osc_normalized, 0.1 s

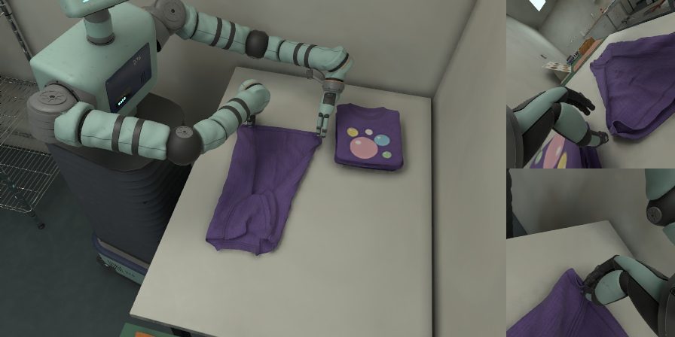R 371 200 18, 6 -13 -99, -40 90 -14, 0, tips 13 35 102, 17 47 104, 3 47 104. L 593 241 63, 4 -18 -98, -23 96 -18, 43, tips 12 -12 105, 18 -67 106, 3 -68 105. Base. Camera 804 -663 1018, -27 55 -79, 90 44 0

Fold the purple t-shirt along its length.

[0.000, 0.000, 0.000, 0.000, 0.000, 0.000, 1.00, 0.001, 0.008, -0.005, -0.001, -0.012, 0.002, 0.000, -0.007, 0.000, 0.000, 0.000, 0.000, 0.000, 0.000, 0.000, -0.08, 0.000, 0.000, 0.000, 0.000, 0.000, 0.000, 0.000, 0.000, 0.000, 0.000, 0.000, 0.000]
